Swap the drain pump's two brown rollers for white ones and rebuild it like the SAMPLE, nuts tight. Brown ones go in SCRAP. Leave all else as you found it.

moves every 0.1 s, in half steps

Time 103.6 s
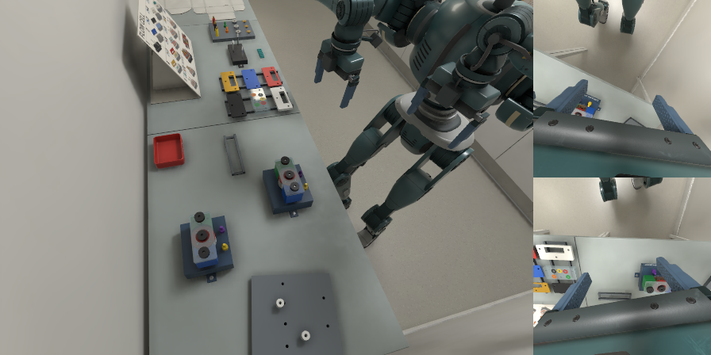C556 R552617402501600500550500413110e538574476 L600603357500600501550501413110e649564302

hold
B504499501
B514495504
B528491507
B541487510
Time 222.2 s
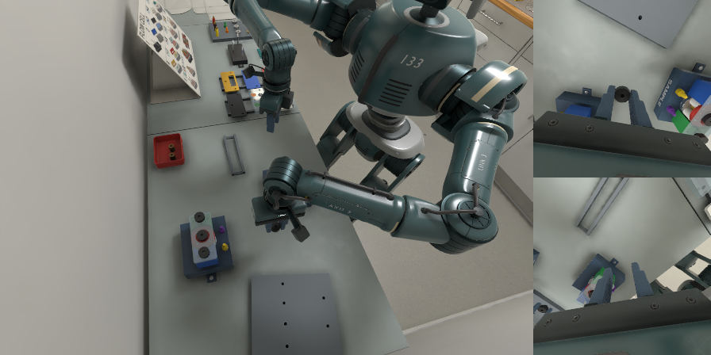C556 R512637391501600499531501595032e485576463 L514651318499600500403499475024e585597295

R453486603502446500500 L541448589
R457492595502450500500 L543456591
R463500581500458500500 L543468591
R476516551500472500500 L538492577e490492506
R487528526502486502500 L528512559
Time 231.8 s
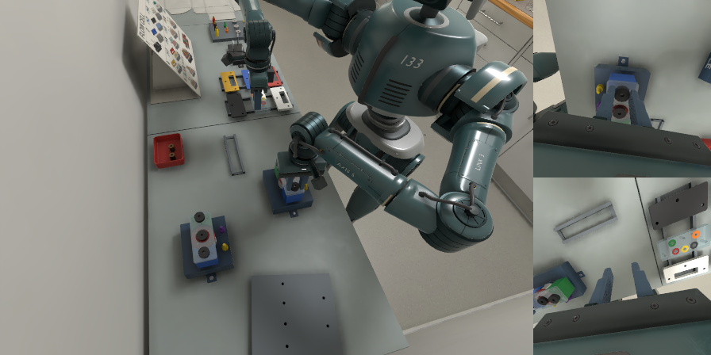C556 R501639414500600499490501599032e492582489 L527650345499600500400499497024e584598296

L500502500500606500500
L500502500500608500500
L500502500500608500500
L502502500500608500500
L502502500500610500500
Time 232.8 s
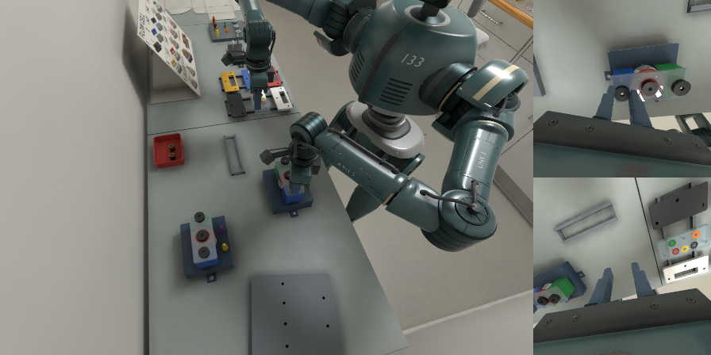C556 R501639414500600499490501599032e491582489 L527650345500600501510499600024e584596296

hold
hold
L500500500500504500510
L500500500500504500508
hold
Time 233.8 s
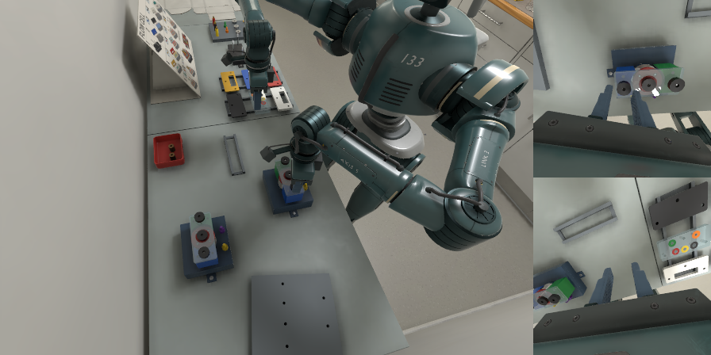C556 R501639414500600499490501599032e491582489 L527644344500600501501499600032e584594295

L509416464500454500500
L514416450500452500500
L512432450500460500500
L509452462500472498500e520472493
L505474480500484498500e512480496
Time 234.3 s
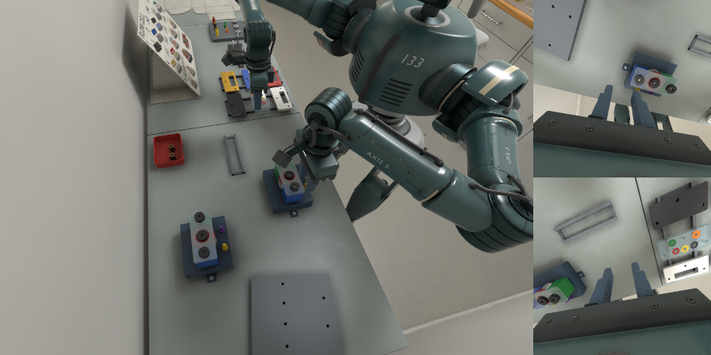C556 R501639414500600499490501599032e491582489 L530626333500600501468499595032e591586292

L502490492
L500498498498498500500
hold
hold
hold
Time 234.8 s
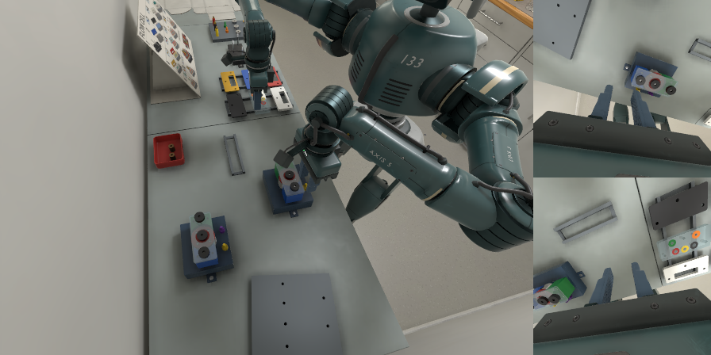C556 R501639414500600499490501599032e491582489 L530625333500600500466500594032e592584292

hold
hold
hold
hold
hold
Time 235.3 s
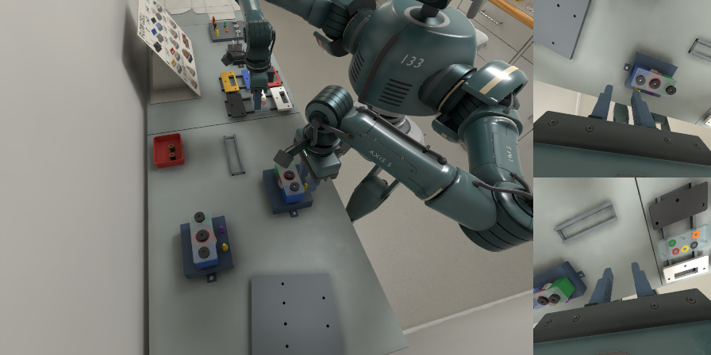C556 R501639414500600499490501599032e491582489 L530625333500600500466500594032e592584292

done
